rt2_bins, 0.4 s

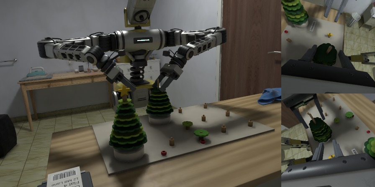R 408 -186 194, 19 67 -72, 96 -28 -2, 29. L 400 -57 176, -1 -71 -71, -100 2 0, 72. Base. Camera 1219 -460 377, -91 34 -24, 37 93 -6

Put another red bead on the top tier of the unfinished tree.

0 154 139 118 107 152 86 187 137 162 143 128 128 139 88 128 128 128
